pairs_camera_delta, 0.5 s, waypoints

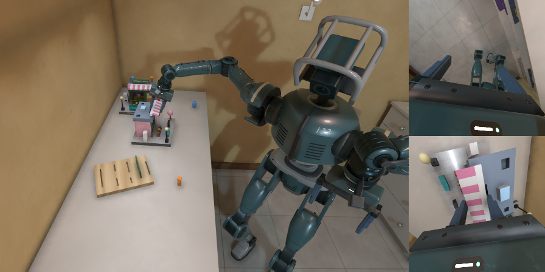R -247 -144 1303, -38 74 55, -93 -30 -22, 44. L 331 194 638, -8 79 60, -73 -46 51, 110. Base. Camera 1624, 7 -79 -60

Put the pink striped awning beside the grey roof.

R: position x=+0 y=+3 z=+2 grip=-10 | L: rotation rx=+0.1 ry=+0.0 rz=+0.0 | base forward=+1 left=+0 turn_left=+0.0
